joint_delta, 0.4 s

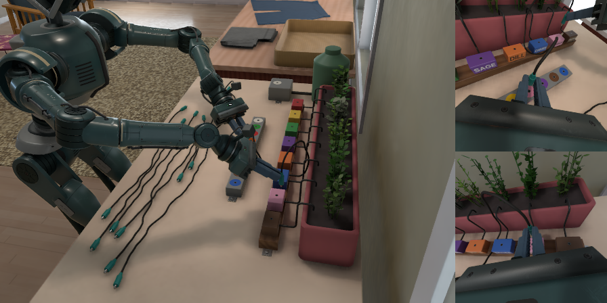R joints 88 39 -101 66 -119 27 39, 747 -272 137, 83 13 -55, 16 -99 0, 6. L joints 81 22 -97 84 -135 31 47, 623 -37 101, 63 -54 -56, -65 -76 0, 12. Torso joints 325. Base. Camera 846 -1152 780, -21 81 -54, 97 23 -3

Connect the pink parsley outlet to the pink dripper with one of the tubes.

R486497505497470494527494 L483497505492477494507488 B500500500
